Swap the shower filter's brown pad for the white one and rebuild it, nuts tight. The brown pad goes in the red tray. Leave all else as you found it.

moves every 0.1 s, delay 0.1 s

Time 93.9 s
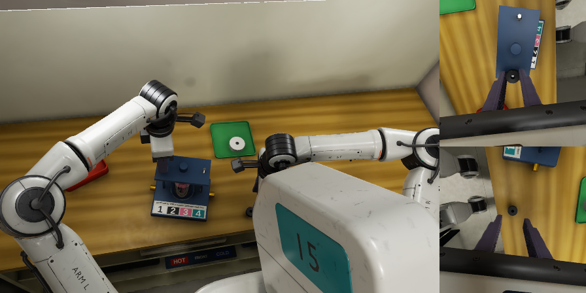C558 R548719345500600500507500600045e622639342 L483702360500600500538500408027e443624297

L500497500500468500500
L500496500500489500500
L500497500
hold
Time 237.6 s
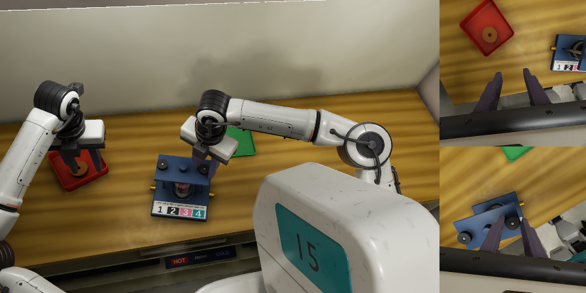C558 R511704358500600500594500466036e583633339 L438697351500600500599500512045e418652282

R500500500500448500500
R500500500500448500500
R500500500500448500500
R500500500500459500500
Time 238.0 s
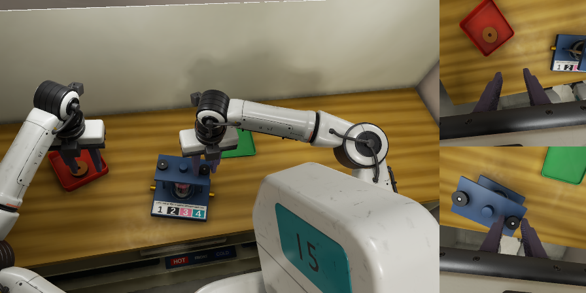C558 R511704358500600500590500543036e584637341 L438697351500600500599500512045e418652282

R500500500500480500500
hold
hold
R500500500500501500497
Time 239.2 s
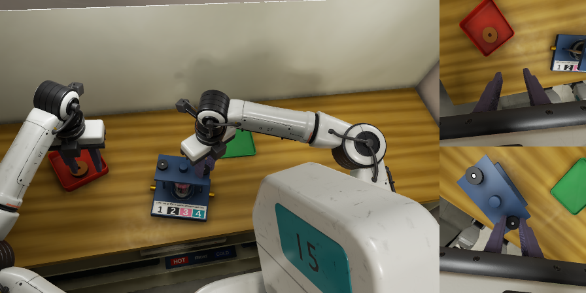C558 R511704358500600500576500565027e584638341 L438697351500600500599500512045e418652282

hold
R500500500500509500500
R500500500500525500496e499493497
R500500500500536500508
R500500500500540500500
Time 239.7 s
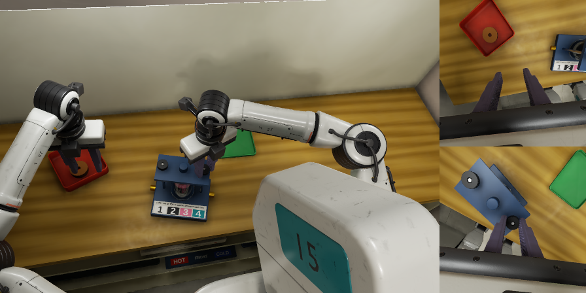C558 R511704358500600500589500546026e584636340 L438697351500600500599500512045e418652282

R500500501500532500508
R500500502500517500508
R500500501
hold
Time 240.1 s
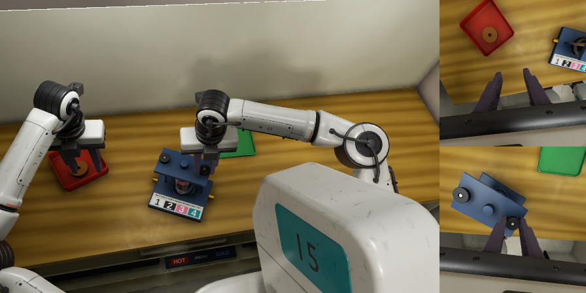C558 R511704358500600500599500511028e584635340 L438697351500600500599500512045e418652282

hold
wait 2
L507504499501503499469
L515509497503506499500
L523514495506509498500
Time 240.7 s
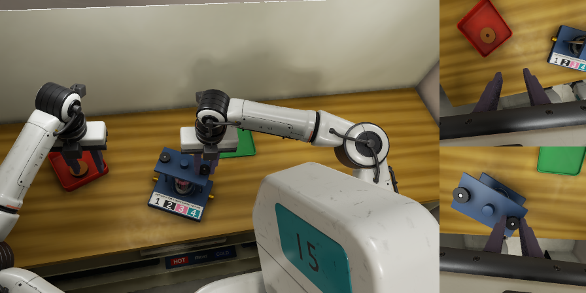C558 R511704358500600500599500511028e584635340 L441699351501600502600499508045e417653281

L529517495508511497500e492507484
L534520494509513497500
L536521493510514498500
L536522493510514498500
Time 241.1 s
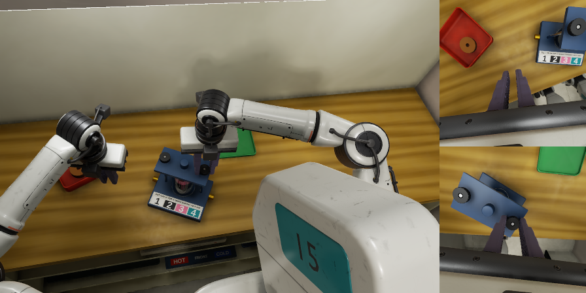C558 R511704358500600500599500511028e584635340 L455707348505599515599496489014e413657274

L537522493510514498500
L536523494510514499500
L535525495510514500500
L529531500508511500500
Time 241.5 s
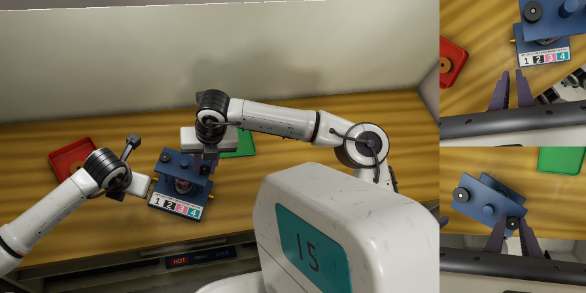C558 R511704358500600500599500511028e584635340 L471718345511595528595499467014e412661271

L522536506505507499500e502509507
L514535509503503499500e503509510
L507530509501501500500
L503522507
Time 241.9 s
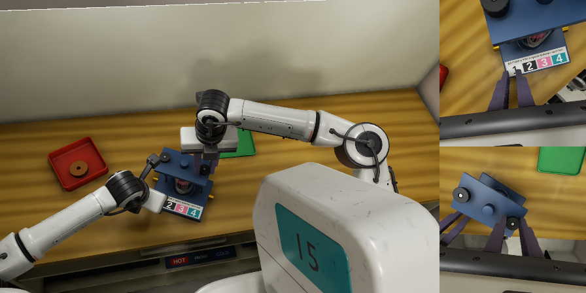C558 R511704358500600500599500511028e584635340 L477732348514594532592500461014e413666275

L502514505
L501510504
L501509503
L501506502
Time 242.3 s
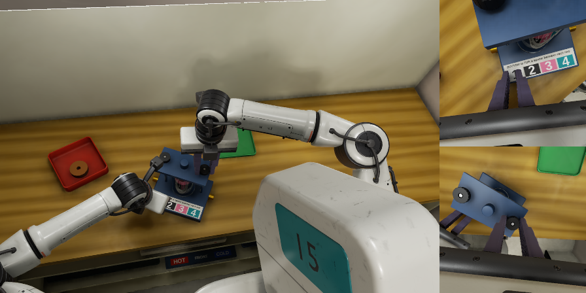C558 R511704358500600500599500511028e584635340 L478737350513594532592500461014e414668277

hold
hold
R500500500500511500504 L500506500500500500500
R500500500500521500500
R499500500500516499500
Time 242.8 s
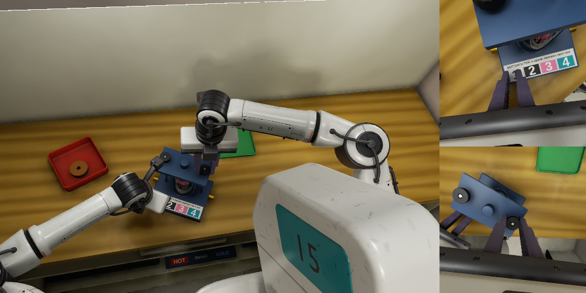C558 R511704358500600500600500500028e584634340 L478737350514594533592500461014e414668277

R499500501500506499500
R500500501500502500500
hold
hold
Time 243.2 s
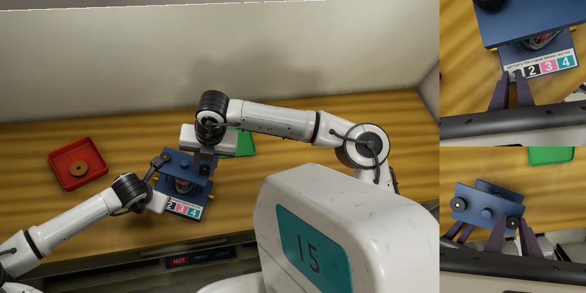C558 R511704358500600500600500491027e583634339 L478737350514593533592500461014e414668277

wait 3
R500500502
hold
hold
R500500502500516500500
R500500502500529500500
R500500501500522500500
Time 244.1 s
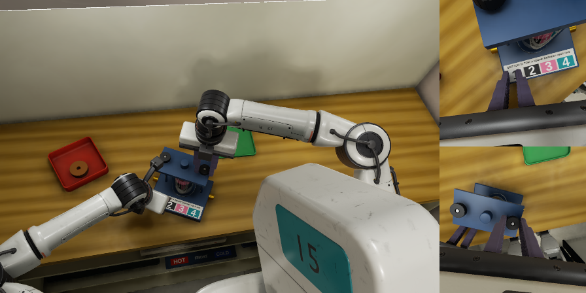C558 R511704358500600500595500469027e583633339 L478737350514593533592500461014e414668277

R499500501500507500504
hold
R499500500500500500504
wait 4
R499500500500511500500
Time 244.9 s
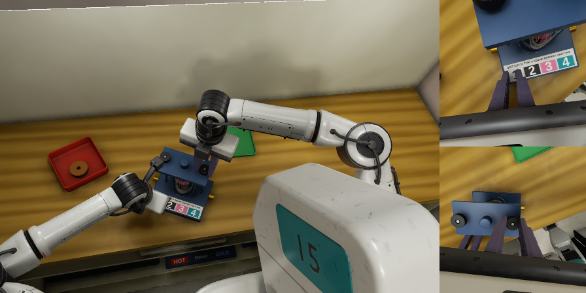C558 R511704358500600500593500463026e583633339 L478737350514594533592500461014e414668277

R499500500500521500500
R499500501500517500500
hold
hold
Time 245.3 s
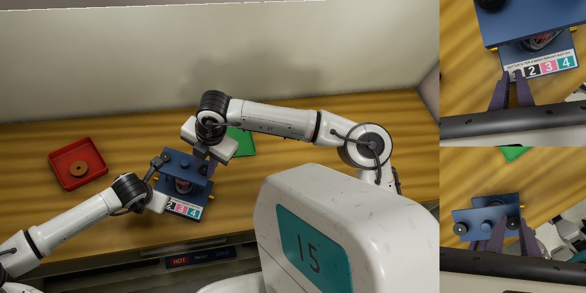C558 R511704358500600500584500446026e583632338 L478737350514593533592500461014e414668277

R499500501500502500514
hold
hold
hold
hold
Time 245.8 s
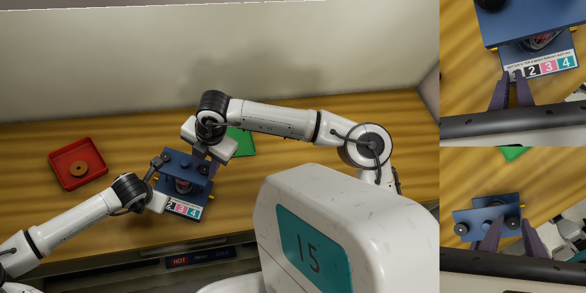C558 R511703358500600500584500445040e583632338 L478737350514593533592500461014e414668277

hold
R500500501 L500505499499500500531
R500492501 L499497497
R500483500 L497486493
R501481497501500501500 L495472491499497500500
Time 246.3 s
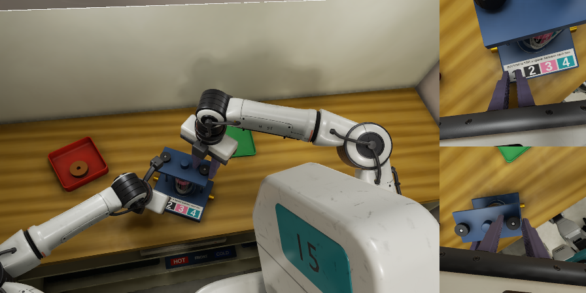C558 R511701358500600500583500445040e583630337 L478736349514594532592500461014e413667276

R503484492502500503500 L493465491497494499500
R505493484504501506500 L492468497494490498500
R508501476506500509500 L491474502492486498500
R511505468508500512500e540480495 L491477503491484499500
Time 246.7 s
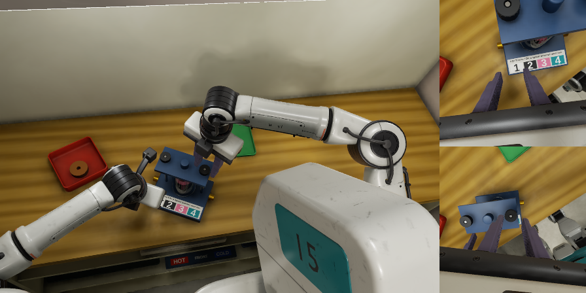C558 R512696353494600505583508445040e592624336 L474722347512595528596496472045e413662276

R512506463509500513500 L490478503491484499500
R512508462508500513500 L490478503491484500500
R509512467507500512500 L490478504491483500500
R504520478506500510500 L491478504491483500500e509486515
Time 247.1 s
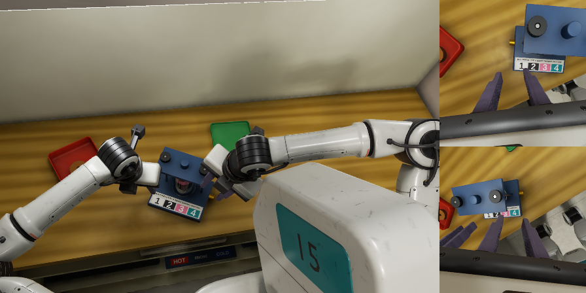C558 R516699338475595519579532447040e607616331 L470712348507598517600493497045e417657282

R498528489505499508493 L490478503492483501500e509484513
R492538499503499506500 L490479504492483502500
R488545506502500504500 L491479505493483502500
R486547510502500503500 L496482507494483502500
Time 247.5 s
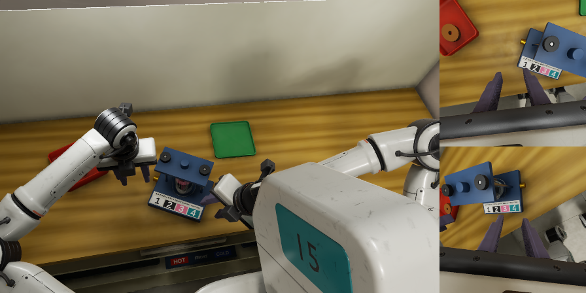C558 R515713334464590526575544451036e602619333 L466702350503600506597496524045e421651288

R484544510502500503493 L503486509495483501500
R485538510e484539521 L513492513497482501500
R487531510501500501493e492545522 L520497517499481501500
R491521508e498535516 L524499519500481500500
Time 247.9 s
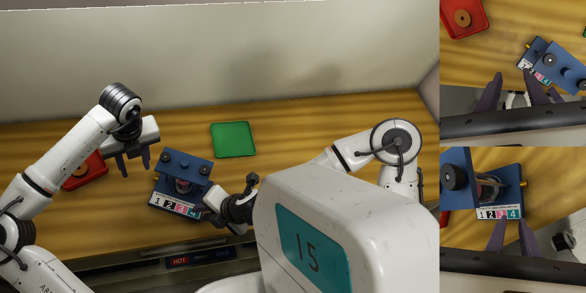C558 R508731339462588527574547451019e594634342 L469697354500600500587500549045e428647296

R494513505501500500493e498523509 L525500519500482500500
R495509503e499517506 L524500518500483500500
R496509502500500500496e499514505 L522500517501484500500
R498509502e498510503 L517501514501487500500
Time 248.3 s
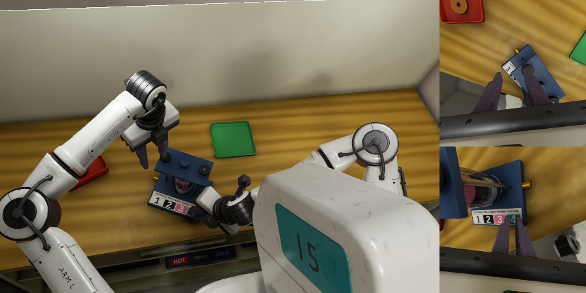C558 R506736341461588528573548452005e594642345 L480697362500600499570501571045e437645305

R500507502500500500497 L511501510501491500500
L505501505
hold
hold
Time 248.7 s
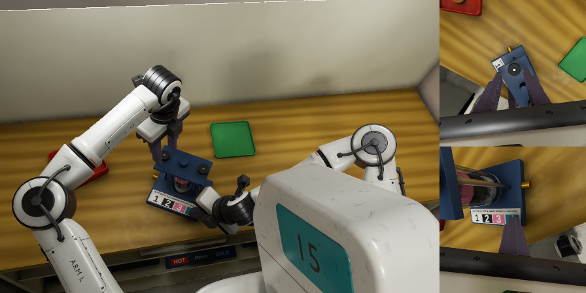C558 R505736341460587528573549452000e594643345 L485697365500600500562500579045e440645307

hold
hold
L499501501
L499501502
hold
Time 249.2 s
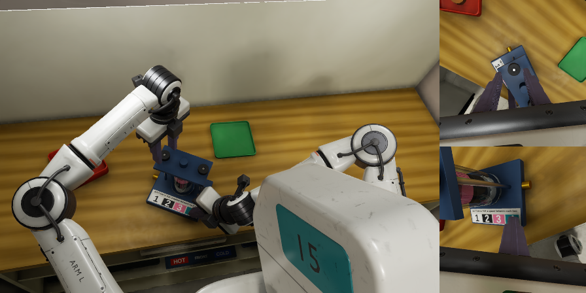C558 R505736341460587528573549452000e595643345 L484697365500600500562500578045e440645307

hold
hold
L498507503499502500500
L498514505499503500500
L499517504500502500500
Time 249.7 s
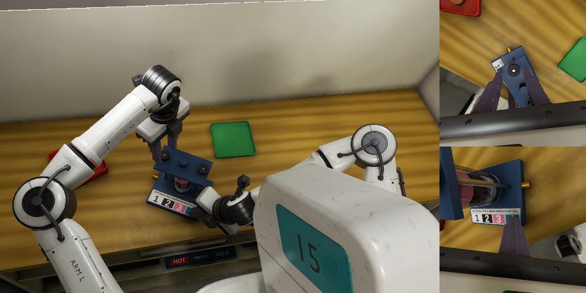C558 R505736341460587528573549452000e595643345 L484699366500600500564500577045e440646307

L499515502
L499508501
hold
L500501501
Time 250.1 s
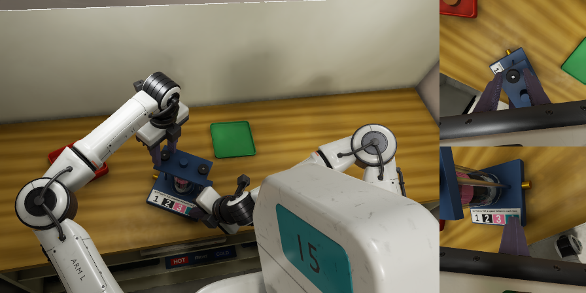C558 R505736341460587528573549452000e595643345 L484704367500600500564500576045e440648308

L500501501500500499493
hold
hold
L500500500500500500493
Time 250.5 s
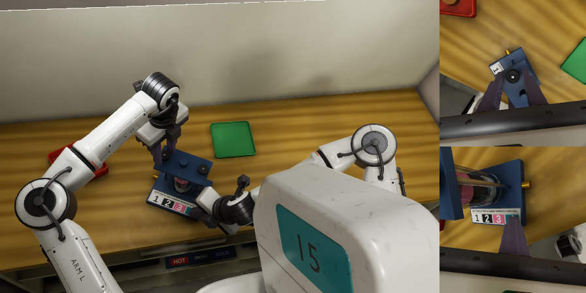C558 R505736341460587528573549452000e595643345 L484704367500600500565500576038e439648307

hold
L499500501500500500493
hold
L499501501500500500493
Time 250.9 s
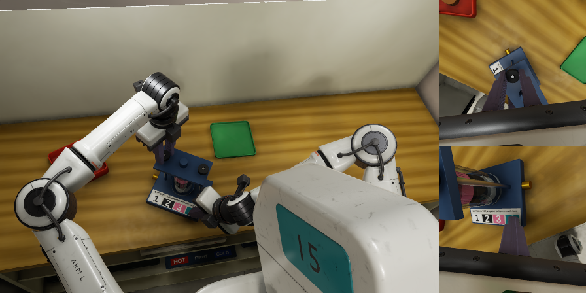C558 R505736341460587528573549452000e595643345 L484704367500600500565500576026e439648307

hold
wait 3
L499501501500517500500
L499501501500531500500
L499501501500524501500
